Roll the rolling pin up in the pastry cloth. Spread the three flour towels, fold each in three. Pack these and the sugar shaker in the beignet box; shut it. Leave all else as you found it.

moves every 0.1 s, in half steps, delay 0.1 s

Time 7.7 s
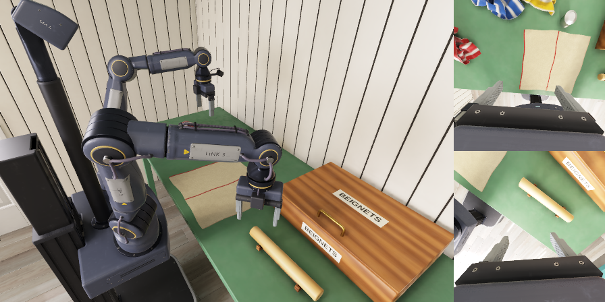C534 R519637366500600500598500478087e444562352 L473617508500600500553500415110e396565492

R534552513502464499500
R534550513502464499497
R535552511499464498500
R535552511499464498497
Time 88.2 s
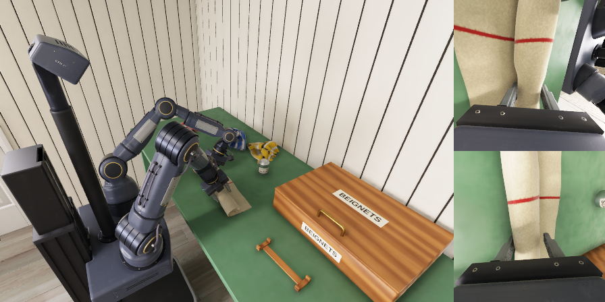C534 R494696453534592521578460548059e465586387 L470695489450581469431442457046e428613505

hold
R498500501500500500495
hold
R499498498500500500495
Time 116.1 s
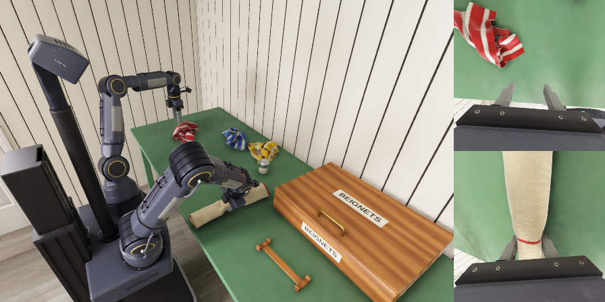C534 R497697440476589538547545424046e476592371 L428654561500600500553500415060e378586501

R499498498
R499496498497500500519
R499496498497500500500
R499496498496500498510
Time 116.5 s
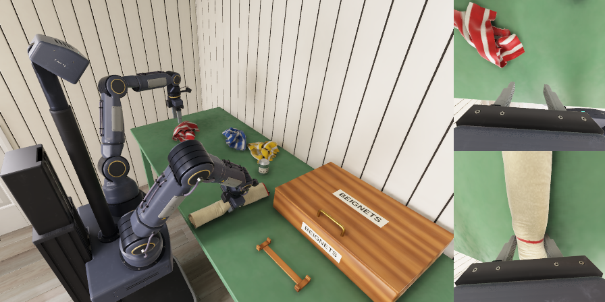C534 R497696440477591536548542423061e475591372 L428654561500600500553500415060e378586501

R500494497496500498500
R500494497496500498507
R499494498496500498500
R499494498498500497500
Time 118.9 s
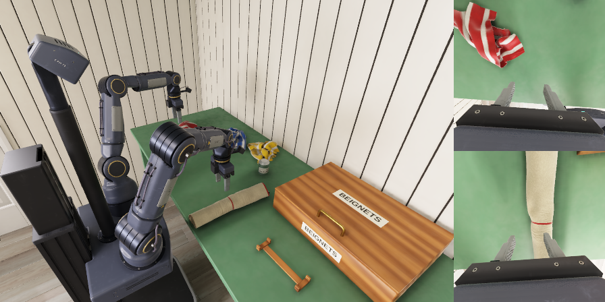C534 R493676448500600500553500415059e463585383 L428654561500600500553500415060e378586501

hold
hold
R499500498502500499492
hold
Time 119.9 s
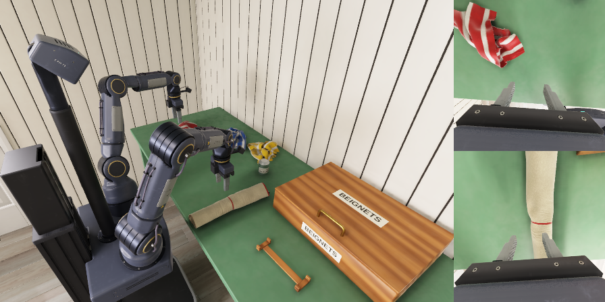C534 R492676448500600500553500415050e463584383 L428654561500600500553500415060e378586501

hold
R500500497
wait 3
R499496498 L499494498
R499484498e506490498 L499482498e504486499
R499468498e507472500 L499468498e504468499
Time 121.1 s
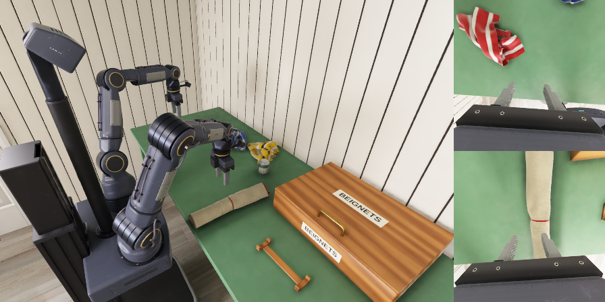C534 R493667448500600500553500415050e463577382 L428644561500600500553500415060e378578500

R499460498e502462503 L499460498e503462500
R500460497e502460503 L499458498e501460502
R498460497e502458503 L498458497e501458502
R498460497e502458503 L498460497e501458502
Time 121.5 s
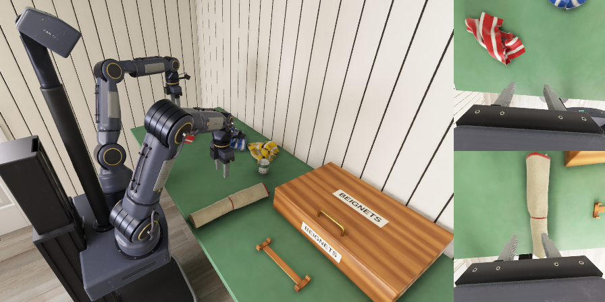C534 R493657448500600500553500415050e463565382 L428634561500600500553500415060e378567500

R499468498e505462506 L499468498e502460503
R500482497e505474506 L499482498e502474503
hold
hold
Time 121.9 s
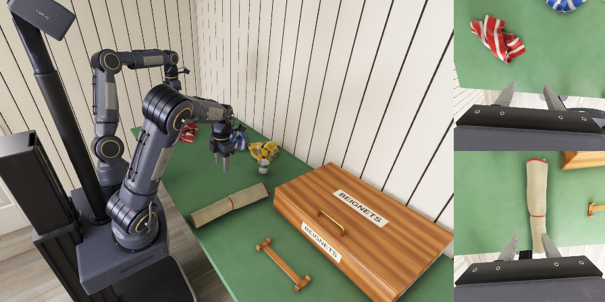C534 R493651448500600500553500415050e463560383 L428629561500600500553500415060e378561501

hold
hold
hold
R499498498 B500503500
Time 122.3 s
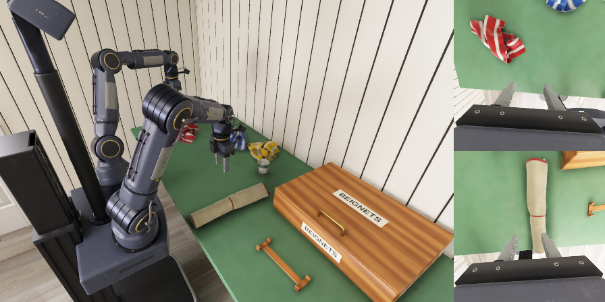C534 R493651447500600500553500415050e463560383 L428629561500600500553500415060e378561501

B500509500
B501517500
B501526500
B501534500
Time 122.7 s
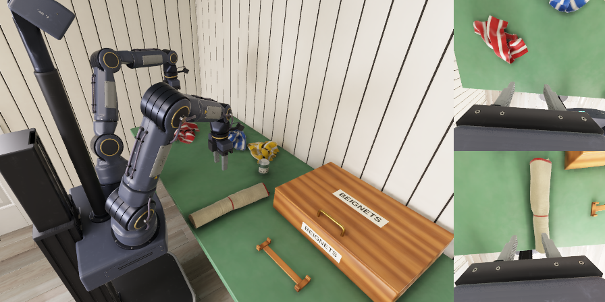C534 R490651452500600500553500415050e461560386 L426629565500600500553500415060e376561504

B501542499
B502548499
B502554500
B502559500
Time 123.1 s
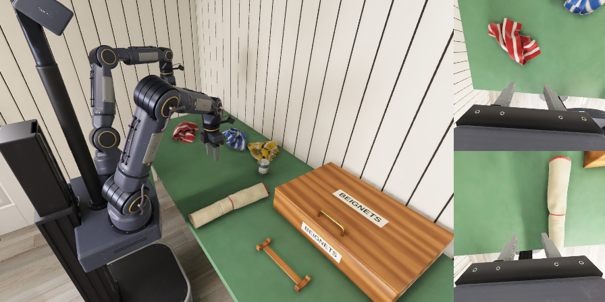C534 R481651468500600500552500415050e453560401 L416629581500600500553500415060e368561519

B502563499
B503567499
B503567500
B503570500
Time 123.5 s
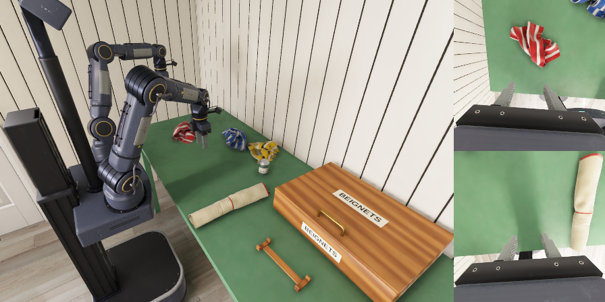C534 R467651492500600500552500415050e439560424 L403629606500600500553500415060e354561542

B502572499
B502570499
B503569499
B503566500
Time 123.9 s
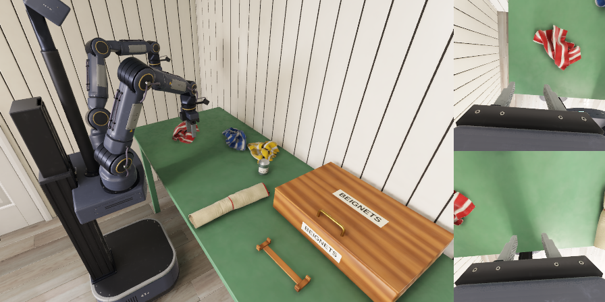C534 R452651518500600500552500415050e424560450 L388629632500600500552500415060e339561569

B502561500
B502556500
B502550499
B502544499
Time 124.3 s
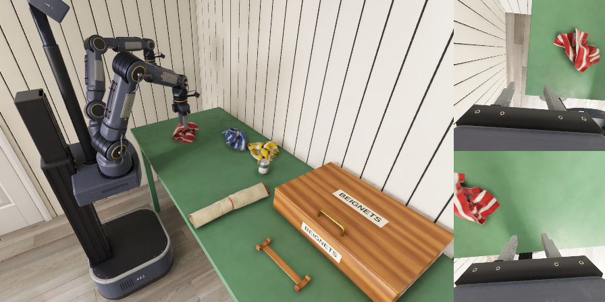C534 R439651541500600500552500415050e410560474 L375629655500600500552500415060e326561592

B501537500
B501531500
B501523500
B501514500
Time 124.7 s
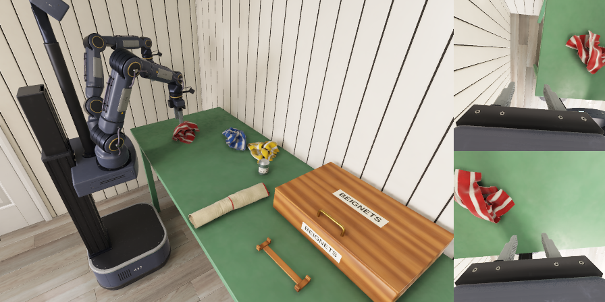C534 R431651556500600500552500415050e401560490 L367629669500600500552500415060e317561609

hold
hold
hold
hold
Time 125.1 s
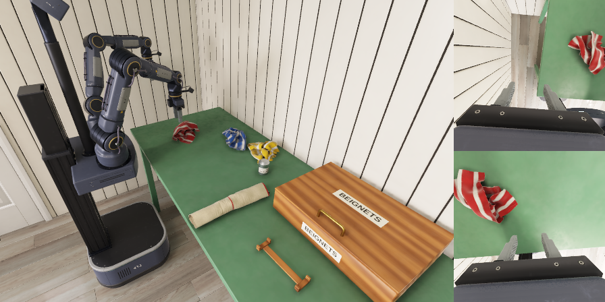C534 R431651556500600500552500414050e401560491 L367629670500600500552500415060e316561610

hold
R501504502500496500500 L517508486500516500500
R502510503500494500500 L535516473500530500497
R504512505500492500500 L541522468500536500500
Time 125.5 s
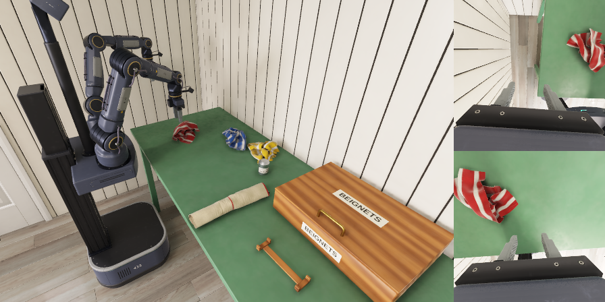C534 R431652557500600500553500416050e401560492 L369630668500600500545500411060e317561610

R502512506500492500497 L539522469500538500500
R502512506500492500500 L539520469500538500500
R503512508500492500500 L541520471500536500500
R503510508502492499500 L539520472502536499500
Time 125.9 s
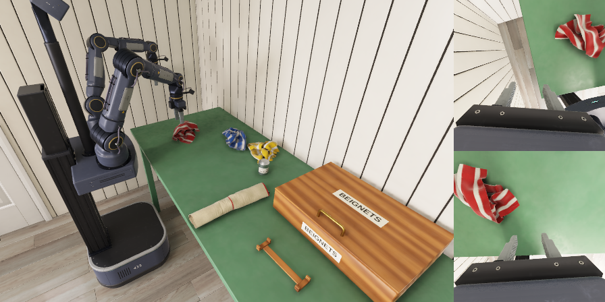C534 R432655559500600500558500419050e403561494 L378635662500600500519500402057e320562611

R502510506502492499500 L539522469502536499500
R504510505500492500500 L539520469500536500500
R504512505500492500500 L541520471500536500496
R503512508500494500500 L539522472499536498500
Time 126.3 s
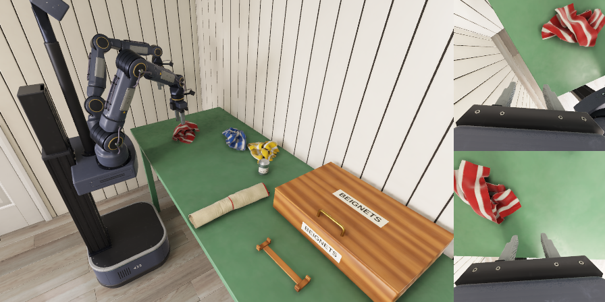C534 R433658561500600500564500423047e405562497 L388641655500600500489500401053e325563613

R502512506500492500500 L539522469499536498500
R502510506500492500500 L538520470500536500500
R502512506500492500497 L541520471500536500500
R503512508500492500497 L539522472500536500500
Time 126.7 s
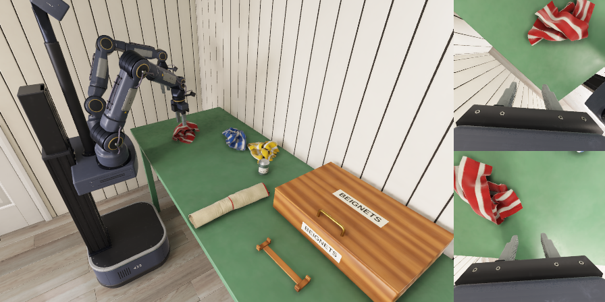C534 R433661562500600500568500427047e407564499 L397646649500600500462500408053e330565614

R503510508500492500500 L539520472502536499497
R502510506502492499500 L539520472502536499500
R502512506502492499500 L539522469500536500500
R502512506500492500500 L541522471500536500500
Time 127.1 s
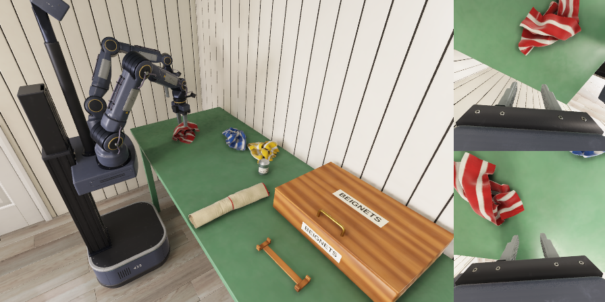C534 R434663564500600500572500431044e408565501 L405650644500600500441500419050e334567615

R503510508500494500500 L539520472500536500500
R502512506500494500500 L538520470500536500500
R502512506500492500500 L538520470499536498497
R502512506500492500500 L539520472499536498500
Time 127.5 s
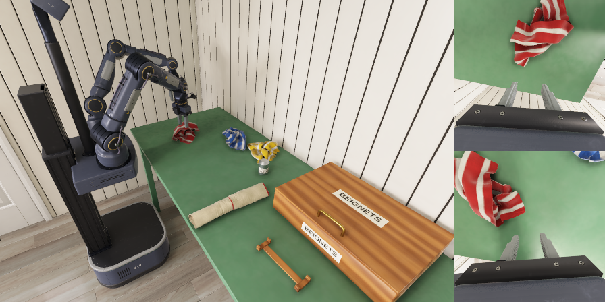C534 R435666566500600500576500435044e409566503 L413655638500600500421500439047e341571616

R503510508500492500500 L539522472502536499500
R503510508500492500500 L539522472502536499500
R502510506500492500497 L539520472500536500500
R502512506500492500500 L538520470500536500500
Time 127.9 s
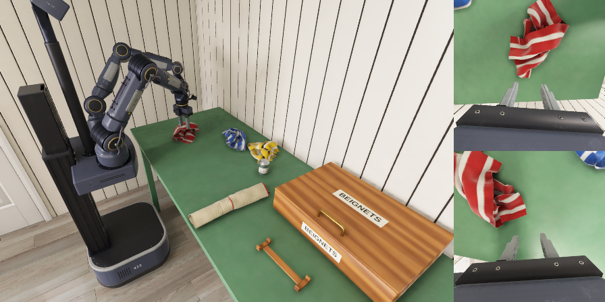C534 R436669568500600500579500439044e411568505 L422660632500600500407500463047e348575617

R502512506502492499500 L538520470500536500496
R502512506502492499500 L539520472499536498500
R502510506500492500500 L539522472500536497500
R503510508500492500500 L539522472502536499500
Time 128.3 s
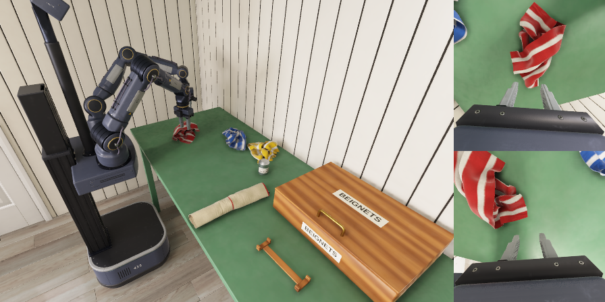C534 R436671569500600500583500444041e413570507 L431665626500600499401500489047e356580617

R503512508500492500500 L539520472500536500500
R503512508500492500500 L539520472500536500500
R500512507500492500500 L538522470500536500497
R500510507500492500500 L539522472500536500500
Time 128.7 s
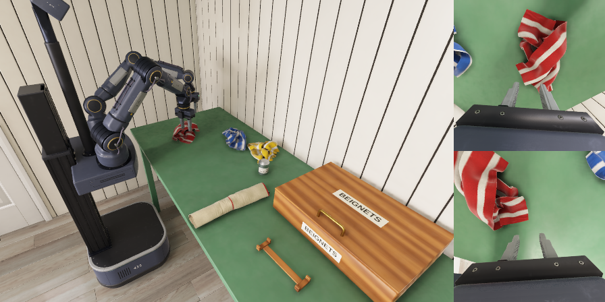C534 R437675571500600500587500450041e415572510 L441670619500600500402500520040e366588615

R502508506500494500500 L536520474502532499500
R502506503 L522512482500520497500
hold
L497498500500500500500
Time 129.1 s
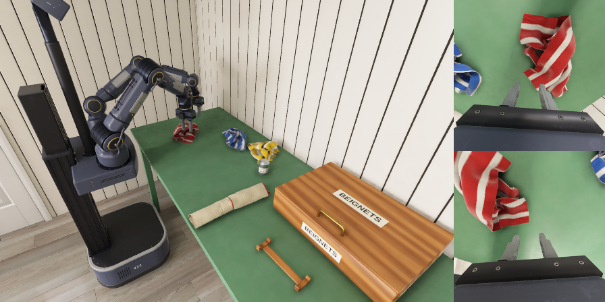C534 R438676572500600500588500453041e416574511 L446673616500600500407500536040e371592614

R497498500 L497498500500500500500
hold
R497502500500500500497 L497502500
R495518506500500500497 L496520501
R492536513 L494540502500500500497
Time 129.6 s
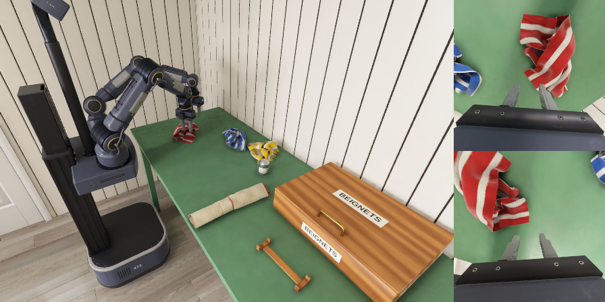C534 R438676573500600500588500453041e416574512 L446674616500600500407500536040e371592614

R490544517 L494550505
R489544515 L492550503
R489544515 L491550501
R489544515 L491550501
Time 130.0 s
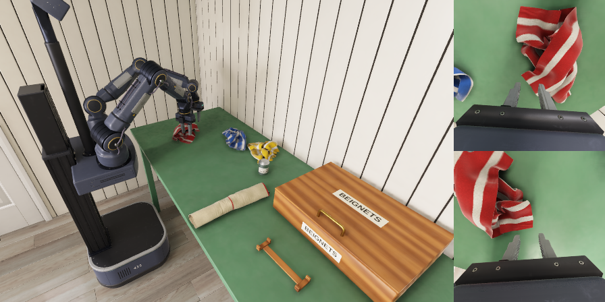C534 R436685576500600499588500453038e418578517 L445684617500600500407500536037e372596616

R489544515 L492550503
R491542514 L492548503
R494532509 L494534502
R497522502 L496522498
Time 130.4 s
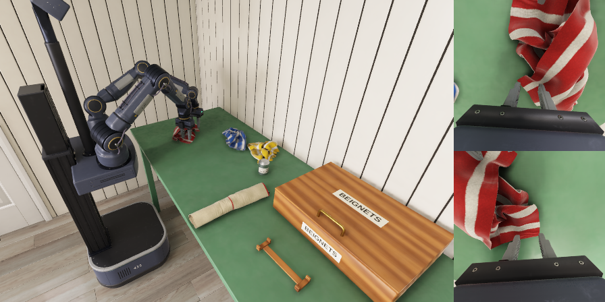C534 R434695580500600499588500453038e419583524 L444695618500600500407500536037e373600617

R499514498 L499512498
R499514498 L499514498
R499512498 L499512498
R499510498 L499510498
